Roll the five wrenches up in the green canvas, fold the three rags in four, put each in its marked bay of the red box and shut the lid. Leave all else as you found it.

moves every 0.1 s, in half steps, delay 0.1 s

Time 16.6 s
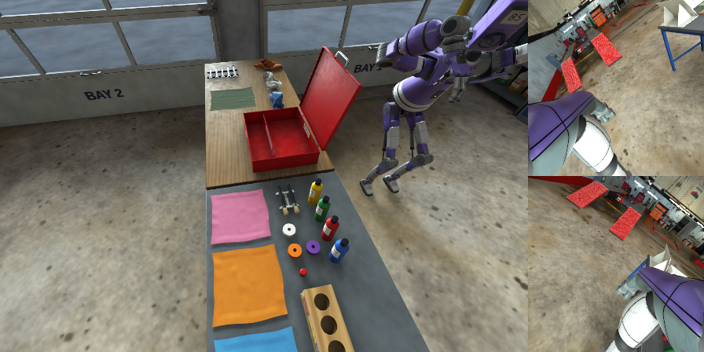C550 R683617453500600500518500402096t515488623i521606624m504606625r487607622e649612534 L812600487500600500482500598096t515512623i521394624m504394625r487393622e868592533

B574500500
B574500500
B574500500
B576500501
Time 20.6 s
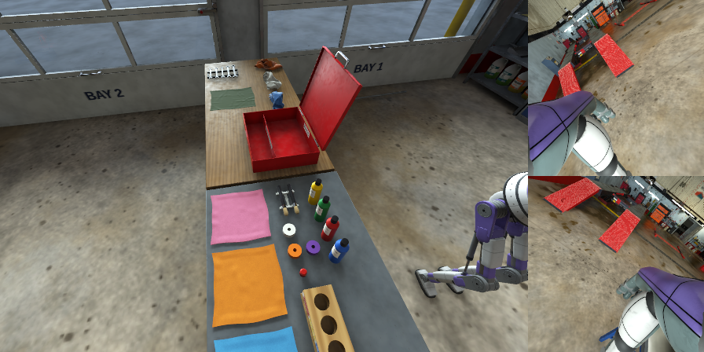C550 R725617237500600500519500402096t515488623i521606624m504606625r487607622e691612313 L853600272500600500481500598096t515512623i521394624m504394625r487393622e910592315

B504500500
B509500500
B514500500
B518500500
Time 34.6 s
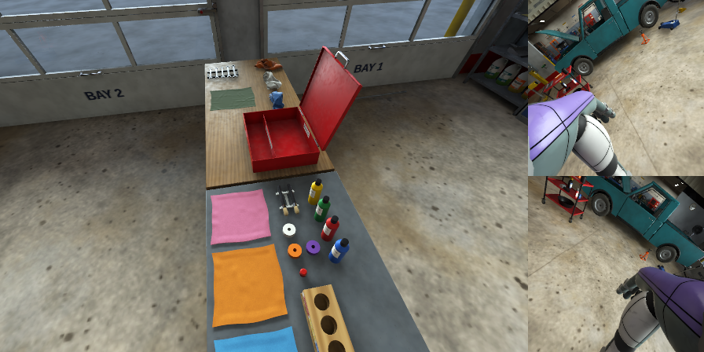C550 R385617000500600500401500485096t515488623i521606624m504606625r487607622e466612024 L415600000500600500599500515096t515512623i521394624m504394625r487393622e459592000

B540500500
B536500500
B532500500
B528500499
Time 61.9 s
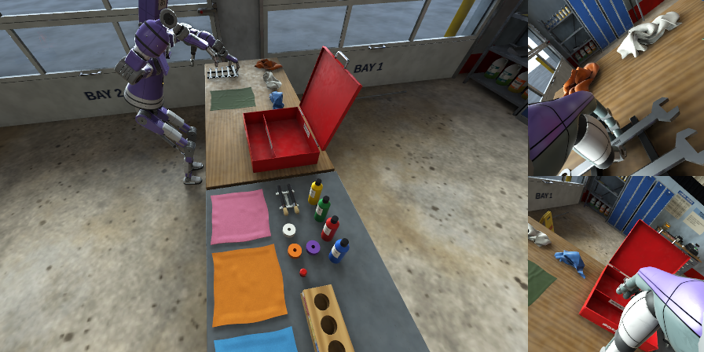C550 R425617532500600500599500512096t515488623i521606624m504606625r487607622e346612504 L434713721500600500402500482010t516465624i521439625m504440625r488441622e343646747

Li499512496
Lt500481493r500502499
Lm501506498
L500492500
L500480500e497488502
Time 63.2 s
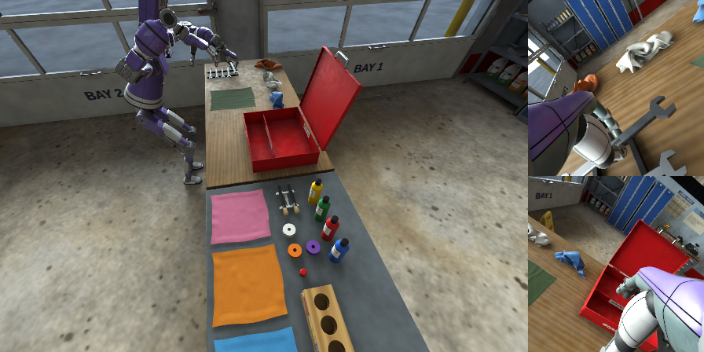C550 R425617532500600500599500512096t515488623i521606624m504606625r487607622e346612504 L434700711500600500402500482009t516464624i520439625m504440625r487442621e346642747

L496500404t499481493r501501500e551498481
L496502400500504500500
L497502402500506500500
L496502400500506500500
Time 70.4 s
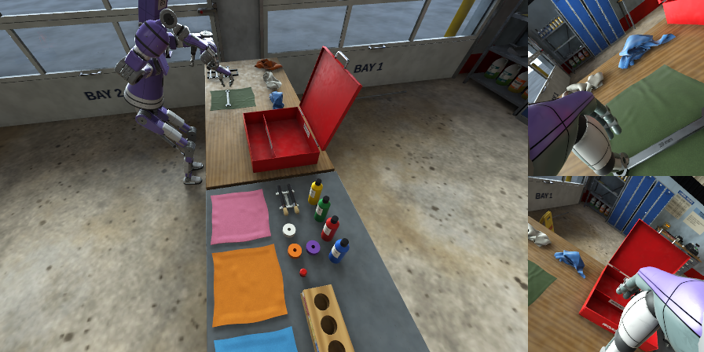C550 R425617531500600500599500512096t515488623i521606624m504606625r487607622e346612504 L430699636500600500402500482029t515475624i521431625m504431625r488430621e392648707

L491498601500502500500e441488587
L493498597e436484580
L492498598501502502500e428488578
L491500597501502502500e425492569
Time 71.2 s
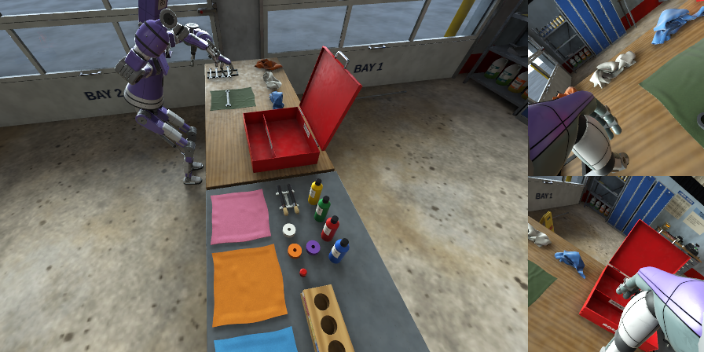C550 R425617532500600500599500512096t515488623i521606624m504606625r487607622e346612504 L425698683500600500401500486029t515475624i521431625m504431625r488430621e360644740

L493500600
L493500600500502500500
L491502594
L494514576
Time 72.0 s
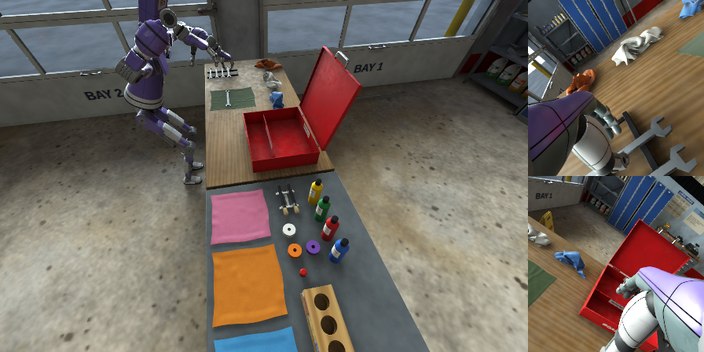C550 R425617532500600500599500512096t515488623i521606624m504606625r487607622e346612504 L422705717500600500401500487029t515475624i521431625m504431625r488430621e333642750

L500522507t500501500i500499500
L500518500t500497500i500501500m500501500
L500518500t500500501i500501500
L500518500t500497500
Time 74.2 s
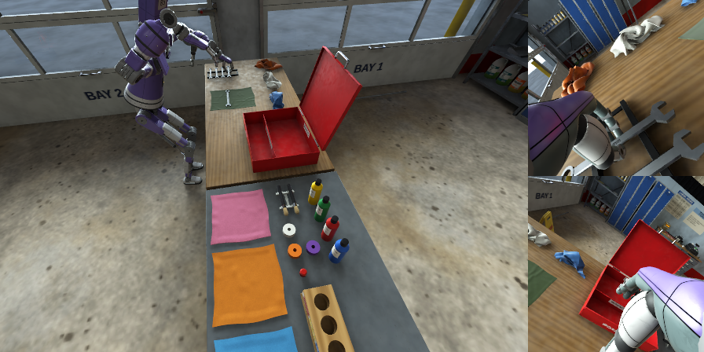C550 R425617532500600500599500512096t515488623i521606624m504606625r487607622e346612504 L422713719500600500401500487009t516463623i521439625m504439624r488439622e333644749

Lt501486495
Lm501505498
hold
hold
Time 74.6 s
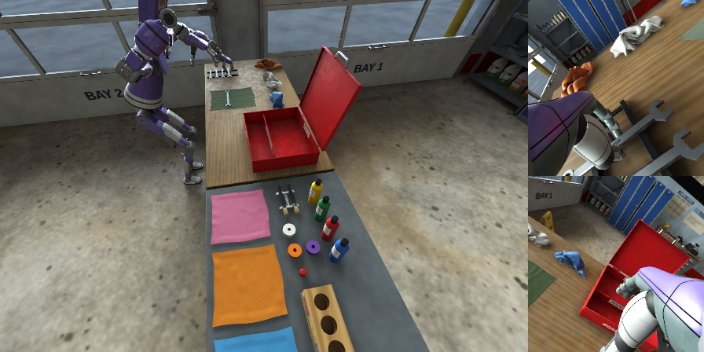C550 R425617532500600500599500512096t515488623i521606624m504606625r487607622e346612504 L422713719500600500401500487008t516464623i521440625m504440625r488441621e333644749

L499488498
L501476497
L501470497
L500468493
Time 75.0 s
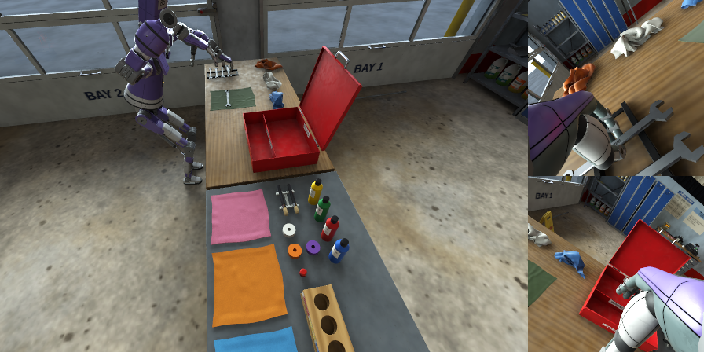C550 R425617532500600500599500512096t515488623i521606624m504606625r487607622e346612504 L422710719500600500401500487008t516464623i521440625m505441624r488441621e332644750

L504466476e512486500
L505466457e521492497
L504464449t500484495i500510497r500501500e527494495
L504470444e534494494
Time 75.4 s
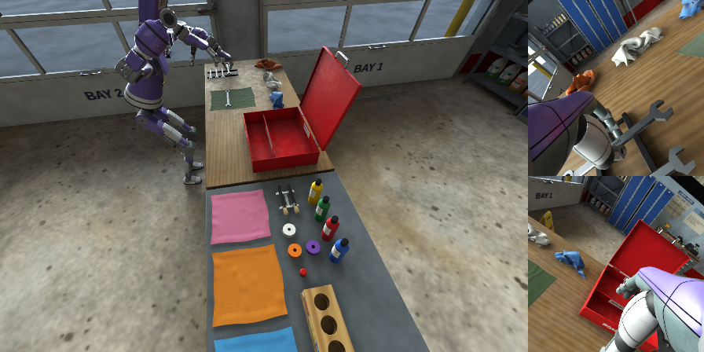C550 R425617532500600500599500512096t515488623i521606624m504606625r487607622e346612504 L423703714500600500401500487008t516464623i521440625m505441624r488441621e334642749

L508482428500502500500e548500490
L506496410e564508482
L508502402
L507504400500502500500
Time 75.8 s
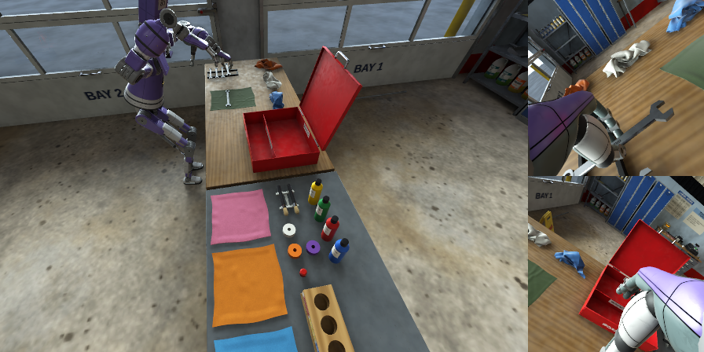C550 R425617532500600500599500512096t515488623i521606624m504606625r487607622e346612504 L424699700500600500401500488008t516464624i521440625m505440625r487441622e345642747

L507504403
L507504403500502500500
L507504400e584510445
L507504400e581508437
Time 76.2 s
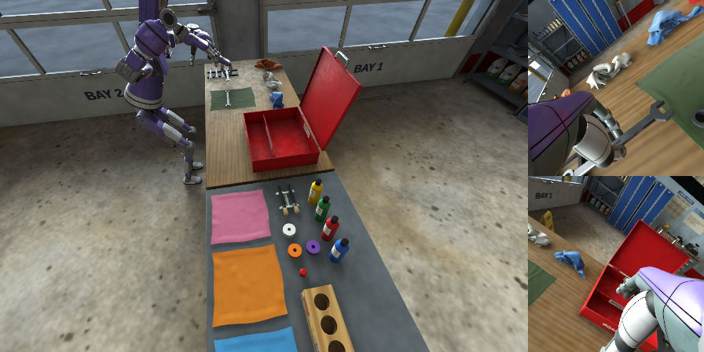C550 R425617532500600500599500512096t515488623i521606624m504606625r487607622e346612504 L426700676500600500401500489008t516464624i521440625m505440625r487441622e363645739

L507504400500502500500e577510430
L508504402e572512426
L507504403500502500500e566512423
L507502403e560510417
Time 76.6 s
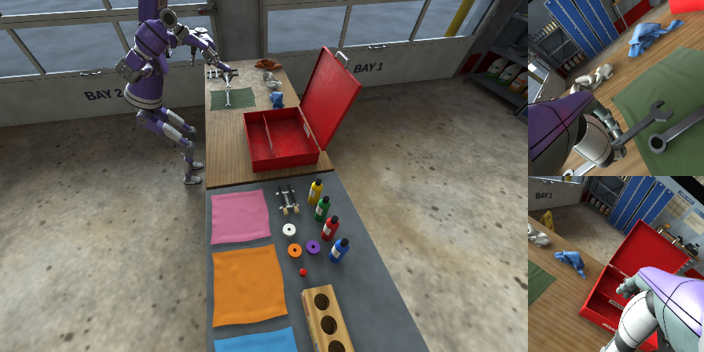C550 R425617532500600500599500512096t515488623i521606624m504606625r487607622e346612504 L428701654500600500401500490008t516464624i521440625m505440625r487441622e380648724

L508502402e553510414
L508504404499502498500e544510415
L504510430e528510434
L503516454
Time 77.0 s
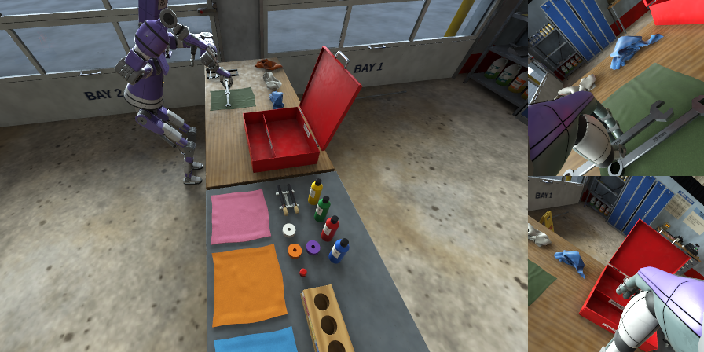C550 R425617532500600500599500512096t515488623i521606624m504606625r487607622e346612504 L430702632500600500400500491008t516464624i521440625m505440625r487441622e392650705

L502518464
L502518468i499511496r500503499
L504518467
L502516468
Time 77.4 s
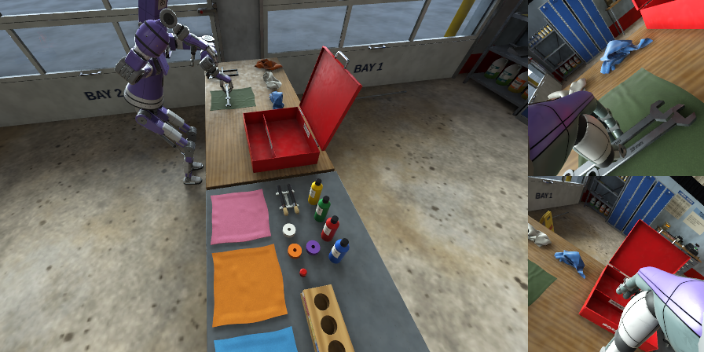C550 R425617532500600500599500512096t515488623i521606624m504606625r487607622e346612504 L430706623500600500400500491008t516464624i521440625m505440625r487441622e395653696

L502510480
hold
hold
L498498501
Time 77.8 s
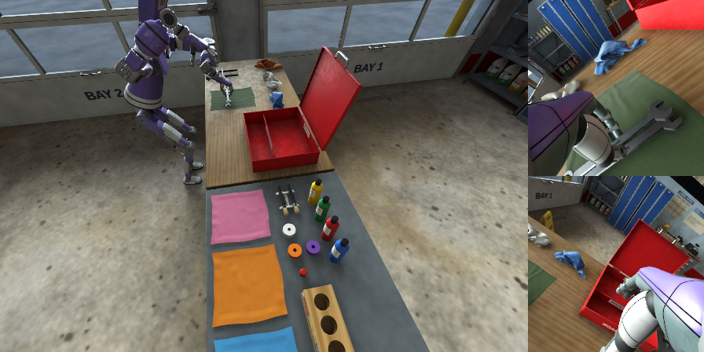C550 R425617532500600500599500512096t515488623i521606624m504606625r487607622e346612504 L431709619500600500400500491008t516464624i521440625m505440625r487442621e396655692

hold
L500504500500502500500
L500510500
L500514500499504503500
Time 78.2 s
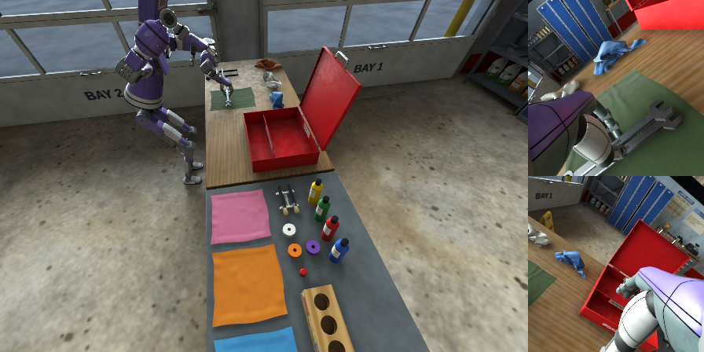C550 R425617532500600500599500512096t515488623i521606624m504606625r487607622e346612504 L431709619500600500400500492008t516464624i521440625m505440625r487442621e396655692

L500512500t499485494r501502499
L498506501500502500500
hold
L500500500
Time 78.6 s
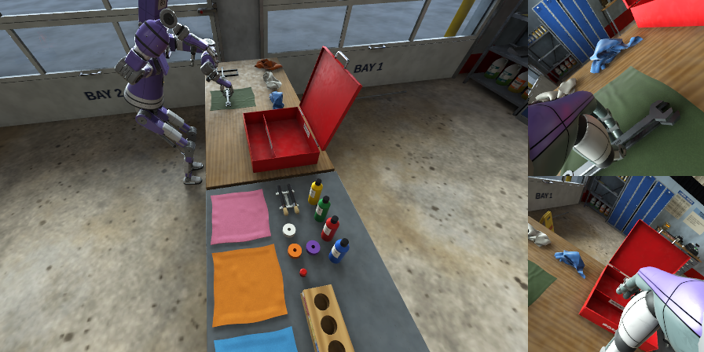C550 R425617532500600500599500512096t515488623i521606624m504606625r487607622e346612504 L430712619499600500400499494008t516464623i521440625m505440625r488442621e395656693

hold
hold
L500500500e502492499
L500502500
L500504500
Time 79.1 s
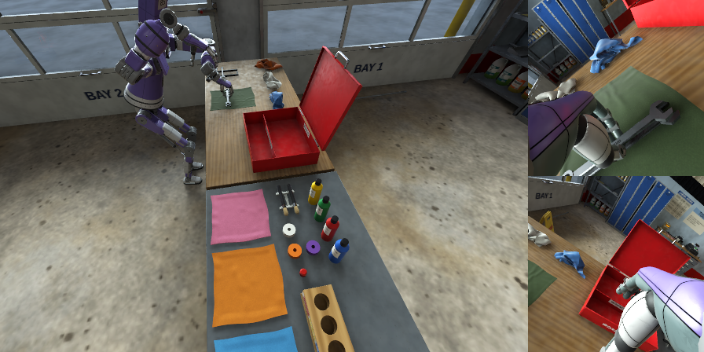C550 R425617532500600500599500512096t515488623i521606624m504606625r487607622e346612504 L431712619499600500400499494008t516464623i521440625m505440625r488442621e396656693

L500504500
L502502499
L502504499
L500504500
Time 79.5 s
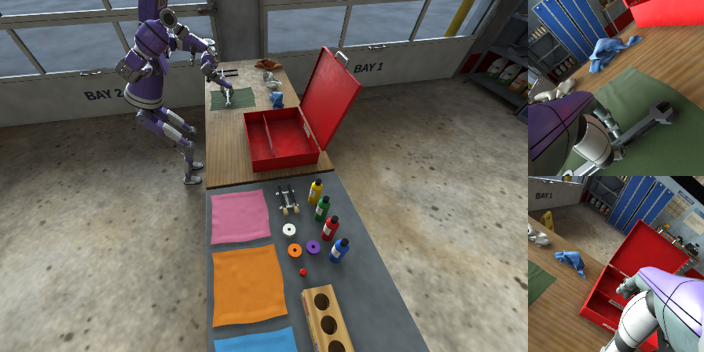C550 R425617532500600500599500512096t515488623i521606624m504606625r487607622e346612504 L431713619499600500400499494008t516464623i521440625m505440625r488442621e396656693

L500504500
L500504500
L500504500
L500498500
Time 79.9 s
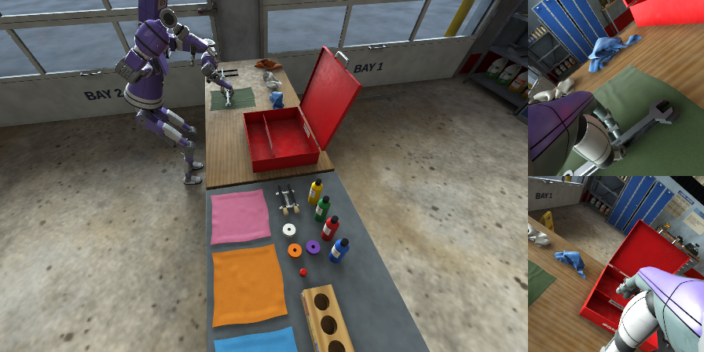C550 R425617532500600500599500512096t515488623i521606624m504606625r487607622e346612504 L431714619499600500400499494008t516464623i521440625m505441625r488442621e395657692

hold
L500500500
hold
hold
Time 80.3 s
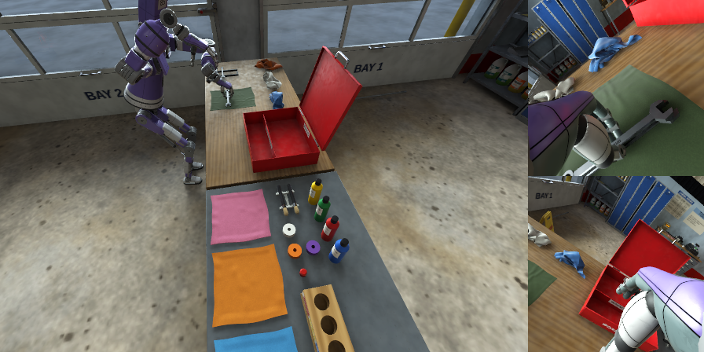C550 R425617532500600500599500512096t515488623i521606624m504606625r487607622e346612504 L431714619499600500400499494008t516464623i521440625m505441624r488442621e395657692

hold
Lt499488496i500508498m500504499r500501500
Lt500496499i500503500m500501500
Lt500501500i500499500m500499500r500499500
Lt500501500r500499500
Lt500502500i500498500m500498500r500498500
Lt500502500i500498500m500497500r500497500
Lt500502500i500498500
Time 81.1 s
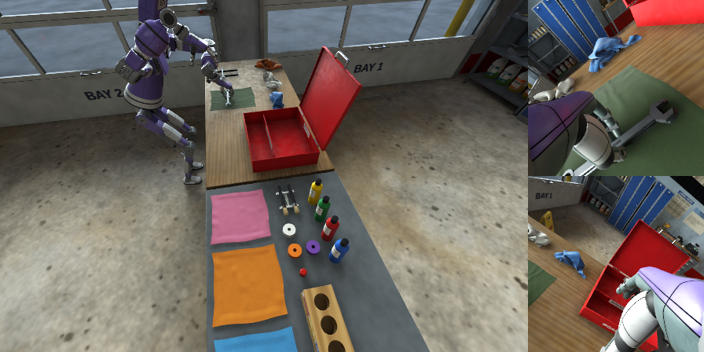C550 R425617532500600500599500512096t515488623i521606624m504606625r487607622e346612504 L431714619499600500400499494013t516466624i521438625m504439625r488440622e395657692

Li500498500
Li500499499
hold
Lt500502500i500498499m500499500r500498500
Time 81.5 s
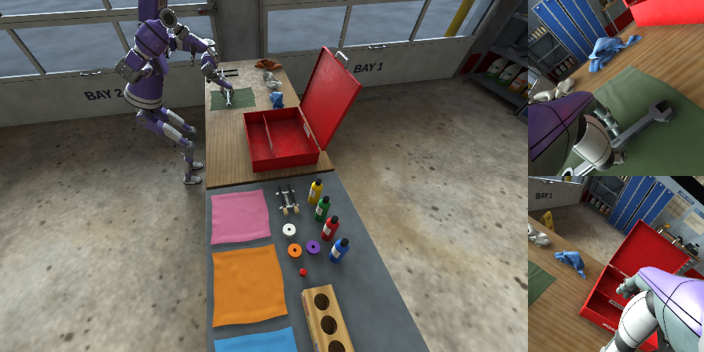C550 R425617532500600500599500512096t515488623i521606624m504606625r487607622e346612504 L431714619499600500400499494017t516468624i521435625m504436625r488437622e395657692

Lt500505500i500497500m500497500r500495500
Lm500496500r500495500
Lt500504501i500499501
L500498500t500503500r500498500
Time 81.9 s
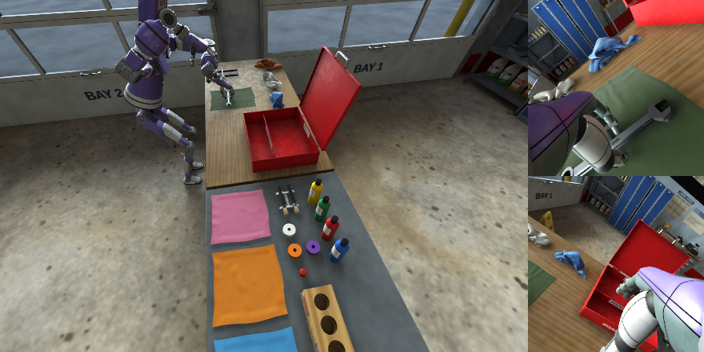C550 R425617532500600500599500512096t515488623i521606624m504606625r487607622e346612504 L431714619499600500400499494024t515472624i521432625m504433625r488433622e395657692

L500488500t500502500
L499476503t500502500i500499500m500499500r500498500
L500470504
L499470505
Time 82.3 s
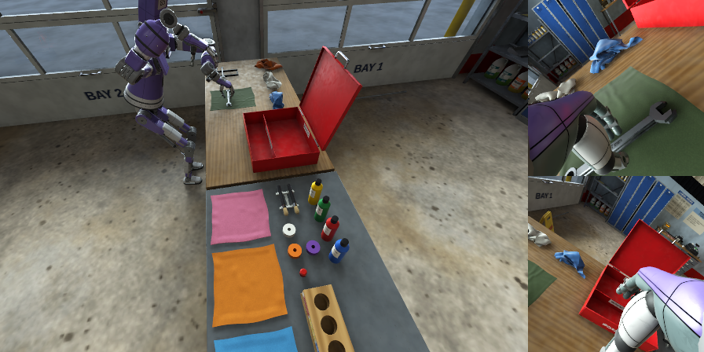C550 R425617532500600500599500512096t515488623i521606624m504606625r487607622e346612504 L431711619499600500400499494028t515474624i521432625m504432625r488431622e396656693

L496470524499498498500
L495470545501494497500
L495468554502492499500e489476544
L496470551500492500500e488476542
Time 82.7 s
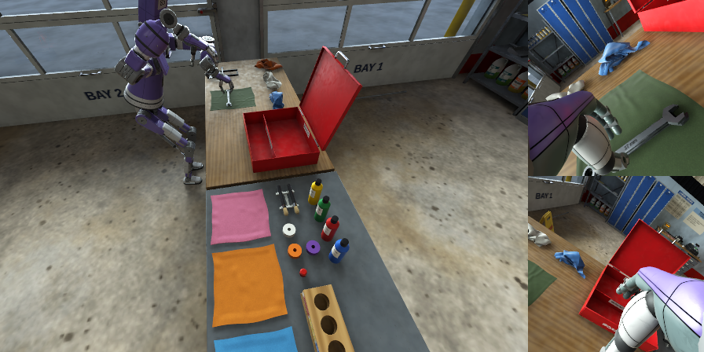C550 R425617532500600500599500512096t515488623i521606624m504606625r487607622e346612504 L430704624501600500400501492029t515475624i521431625m504431625r488430622e395653698

L497482530500494500500
L499494510
hold
L500500500501500502500
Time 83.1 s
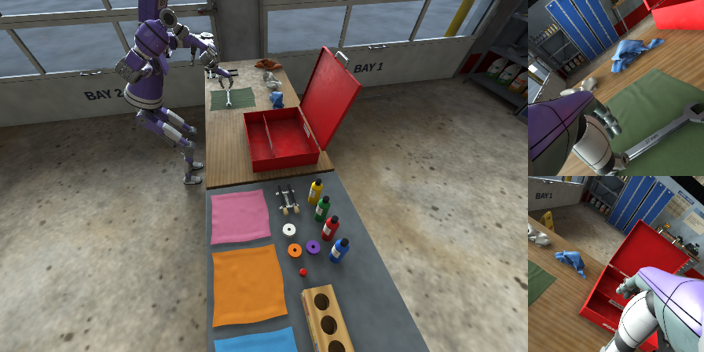C550 R425617532500600500599500512096t515488623i521606624m504606625r487607622e346612504 L429700632501600500401501488029t515475624i521431625m504431625r488430622e393649704

hold
hold
L490500541
L481500584
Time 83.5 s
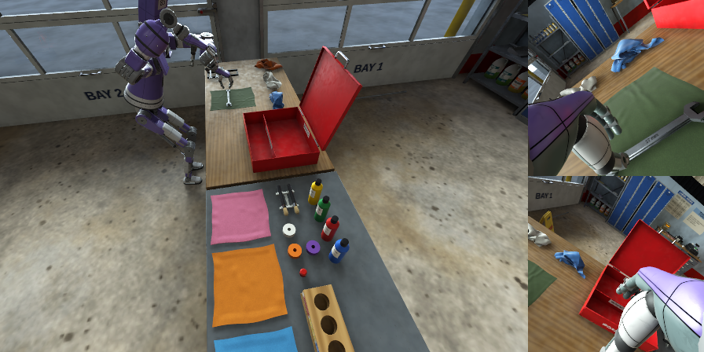C550 R425617532500600500599500512096t515488623i521606624m504606625r487607622e346612504 L429700632500600500401500488029t515475624i521431625m504431625r488430622e393649704

L477500601e445492594
L477500598e439486588
L478498595e430488585
L478498595e422490580
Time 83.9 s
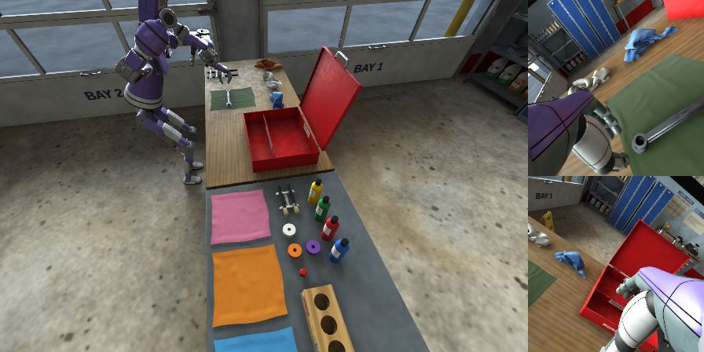C550 R425617532500600500599500512096t515488623i521606624m504606625r487607622e346612504 L424700652501600500401501488029t515475624i521431625m504431625r488430622e381648723

L477498598e414488575
L477500601e405486571
L478498595e402486562
L478498595e398486552
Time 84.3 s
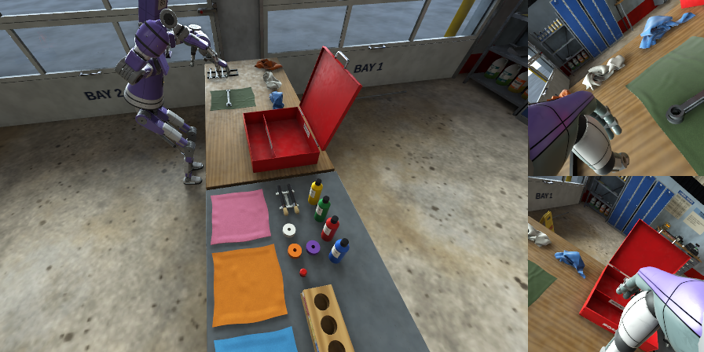C550 R425617532500600500599500512096t515488623i521606624m504606625r487607622e346612504 L419699673501600500401501488029t515475624i521431625m504431625r488430622e362645739

L478500595e400488539
L477498598e398486531
L477498598
L478502595
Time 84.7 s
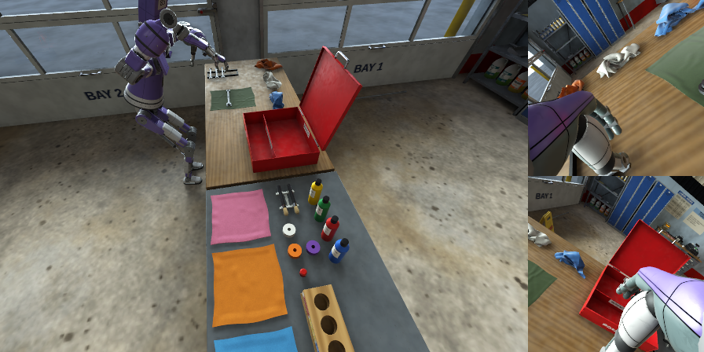C550 R425617532500600500599500512096t515488623i521606624m504606625r487607622e346612504 L414699694500600500401500488029t515475624i521431625m504431625r488430622e339642748

L484516575
L494530552
L497538546
L497538542
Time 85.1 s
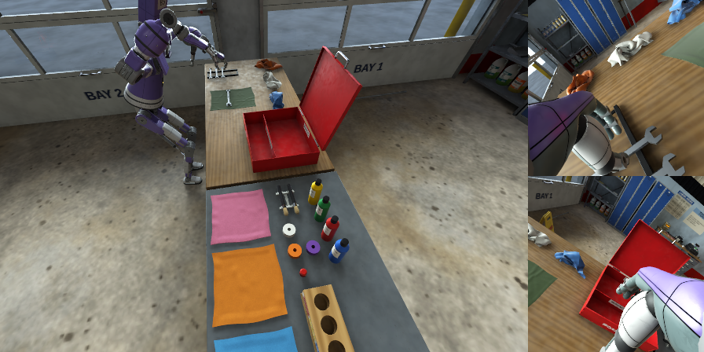C550 R424617532500600500599500512096t515488623i521606624m504606625r487607622e346612504 L410701710500600500401500488029t515475624i521431625m504431625r488430622e324640750

L497530525500498500500
L498522508
L500518500
L502518499
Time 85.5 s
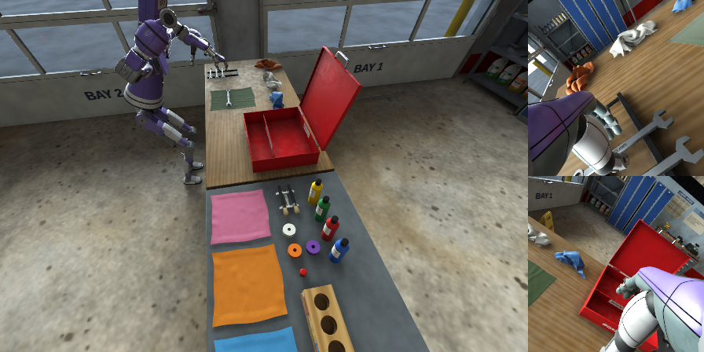C550 R425617532500600500599500512096t515488623i521606624m504606625r487607622e346612504 L409709717500600500401500487029t515475624i521431625m504431625r488430622e322641750

L502518499
L500518500
hold
hold
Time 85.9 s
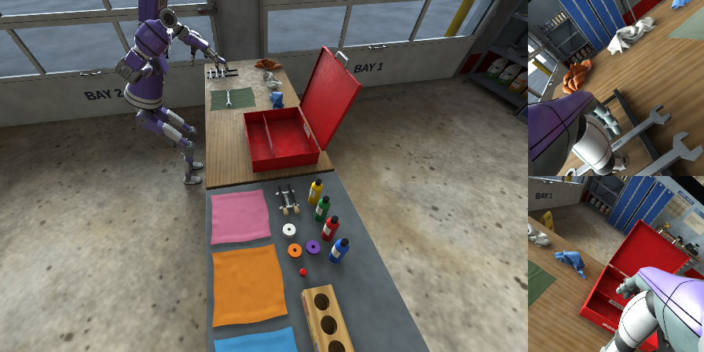C550 R425617532500600500599500512096t515488623i521606624m504606625r487607622e346612504 L410713717500600500401500487029t515475624i521431625m504431625r488430622e323642750

L499500498
hold
L500500500t500498500i500503500m500502500r500503500
Lt500495500i500505500m500504500r500505500
Li500505500m500504500r500505500
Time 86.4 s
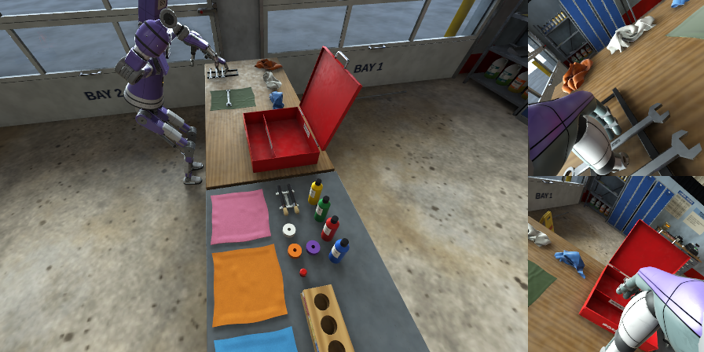C550 R425617532500600500599500512096t515488623i521606624m504606625r487607622e346612504 L409713717500600500401500487027t515474624i521433625m504432625r488432622e323642750

Lt500496500i500505500m500505500r500505500
Lt500501500i500501500m499500500
Lt500495499i500503499m500501500
Lt500499500i500501500m500502500
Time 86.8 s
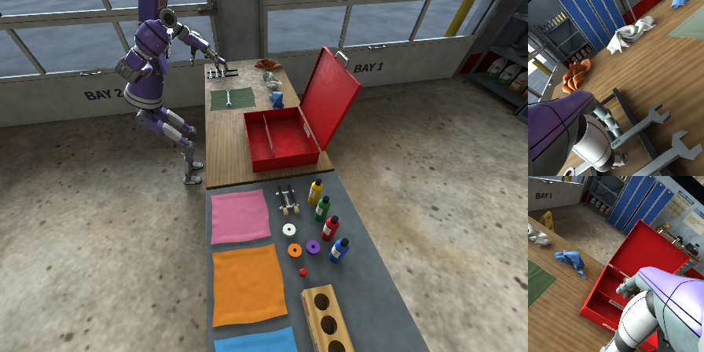C550 R425617532500600500599500512096t515488623i521606624m504606625r487607622e346612504 L410713717500600500401500487019t515471624i521437625m504436625r488437622e323642750

Lt500497500i500502500m500501500
Lt501491498i500506499m500503499
Lt500499500i500501500m500501500
Lt500495499i500503499m500502500r500506500
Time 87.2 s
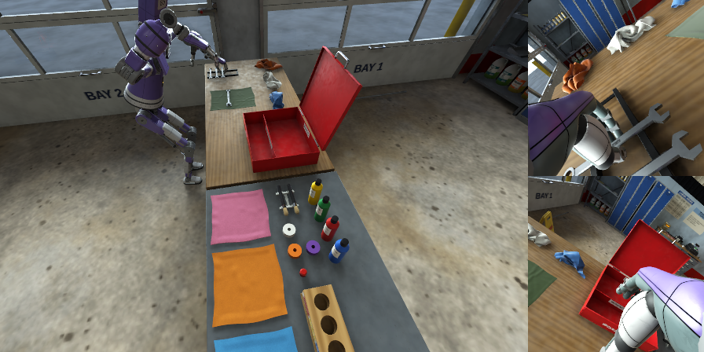C550 R425617532500600500599500512096t515488623i521606624m504606625r487607622e346612504 L410713717500600500401500487010t516465623i521441625m504438625r488438622e323642750

Lt500489496i500507497m500503499
Lt501484494i500510496m500505498
Lr500504499
L500500500i499511497r500504498
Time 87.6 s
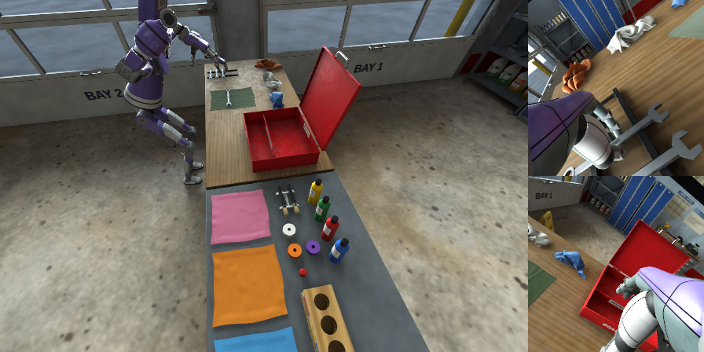C550 R425617532500600500599500512096t515488623i521606624m504606625r487607622e346612504 L410713717500600500401500487007t516463623i521441625m504441624r488442622e323642750

Lt501486495r500504498
Lt501485495i499511496m500503499
L500498500r500502499
L500490500
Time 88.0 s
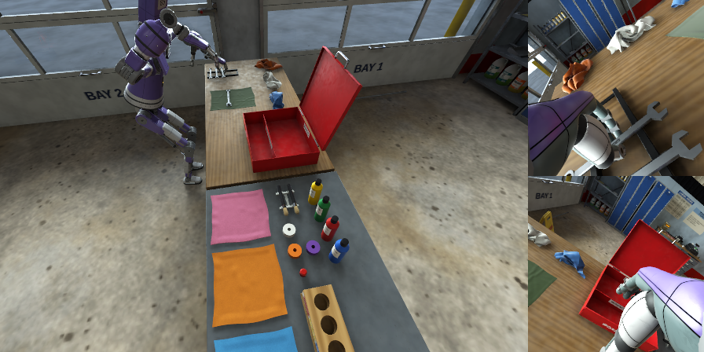C550 R425617532500600500599500512096t515488623i521606624m504606625r487607622e346612504 L410713717500600500401500487007t516463623i521441625m504442624r487443621e323642750

L501482497
L501478497
L501476497
L501476497
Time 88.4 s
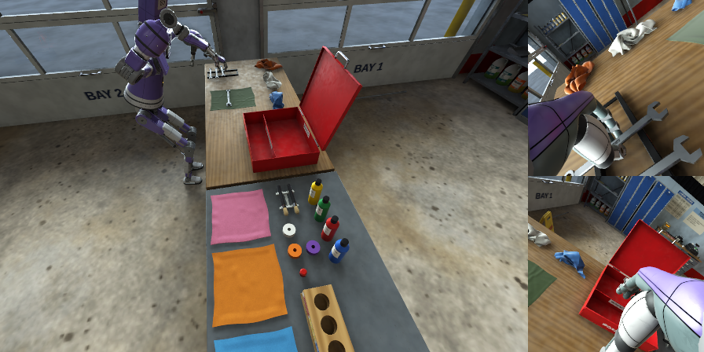C550 R425617532500600500599500512096t515488623i521606624m504606625r487607622e346612504 L410710716500600500401500487007t516464623i521441625m504442624r487443621e322641750

L501476495
L504474476
L509468457
L511466449
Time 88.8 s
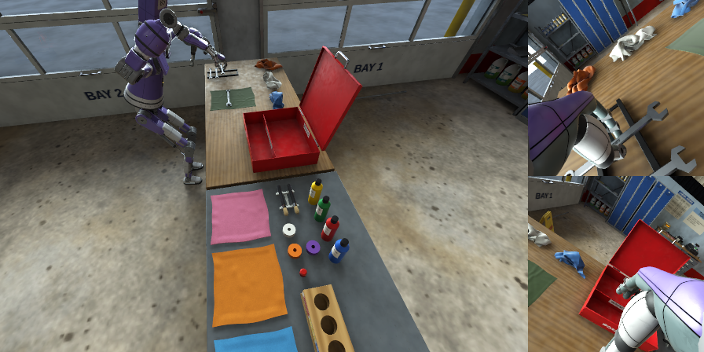C550 R425617532500600500599500512096t515488623i521606624m504606625r487607622e346612504 L410704713500600500401500487007t516464623i521441625m504442624r487443621e323641750

L512468446
L514480431498502501500e562504491
L518496414e584504484
L519502404500502500500
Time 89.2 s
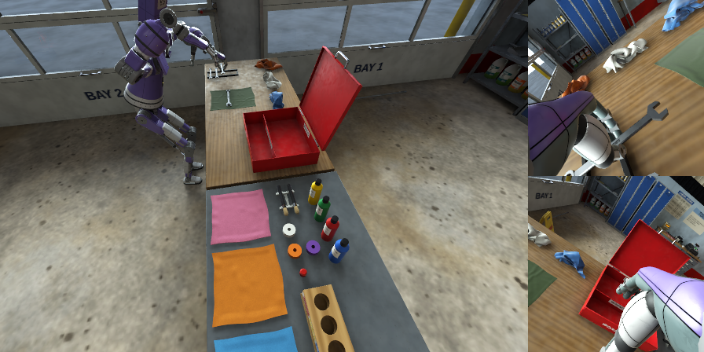C550 R425617532500600500599500512096t515488623i521606624m504606625r487607622e346612504 L413699699500600499401500488007t516464623i521441625m504442624r487443621e333642750

L520502402
L520500402500502500500
L520502402e601512451
L519502404e596508442
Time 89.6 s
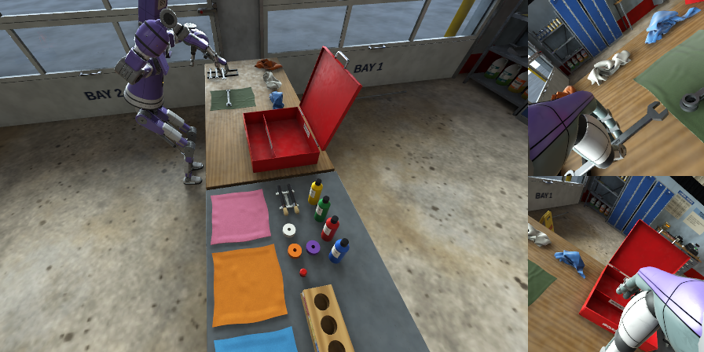C550 R425617532500600500599500512096t515488623i521606624m504606625r487607622e346612504 L418699677500600500401500489007t516463623i521441625m504442624r487443621e355645743

L519502404500502500500e591510434
L521502403e585512428
L519502404500502500500t500485494e577514423
L518502405e570510418
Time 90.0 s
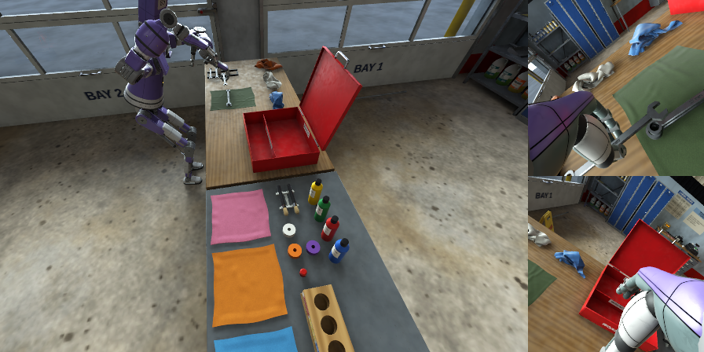C550 R425617532500600500599500512096t515488623i521606624m504606625r487607622e346612504 L423700656500600500401500490007t516463623i521441625m504442624r487443621e375647729

L518502403e564508412
L521502403499502498500e555510409
L519502407e545510412
L513508429500502500500e531508432
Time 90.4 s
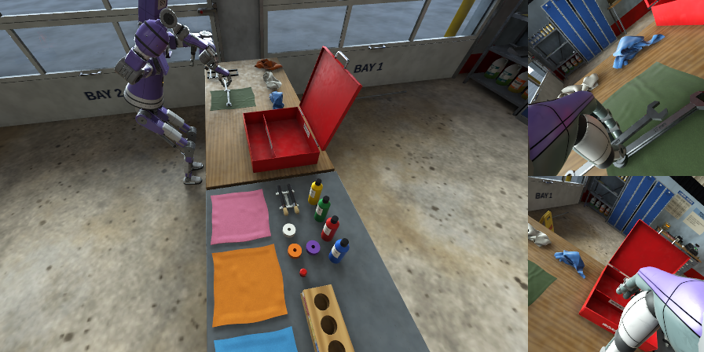C550 R425617532500600500599500512096t515488623i521606624m504606625r487607622e346612504 L427701635500600500400500491007t516463623i521441625m504442624r487443621e390649710

L508514455e516508457
L505518466
L506518468
L508518467
